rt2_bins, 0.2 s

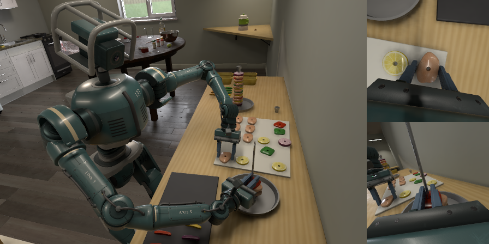R 546 165 84, 16 99 -1, 99 -16 -1, 14. L 364 293 24, 8 -33 -94, -97 -23 0, 54. Base. Camera 764 -464 704, -56 67 -50, 80 60 -9

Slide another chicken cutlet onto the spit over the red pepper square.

0 128 128 128 128 128 128 222 128 128 128 128 128 128 136 128 128 128
